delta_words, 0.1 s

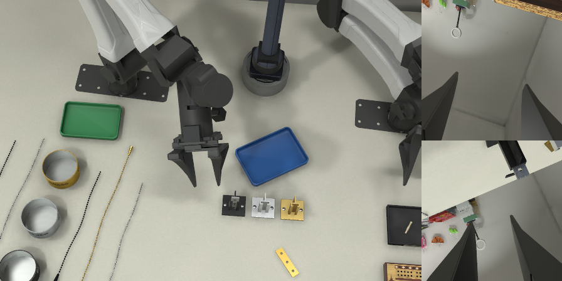R 19 1203 506, 10 54 -83, 97 -22 -3, 42. L 422 1183 492, -27 17 -95, 96 7 -26, 75. Camera 1310, 2 90 44, 100 -2 0

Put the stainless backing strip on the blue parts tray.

R right 32 down 9 away 11 tipaway 2 tipleft 6
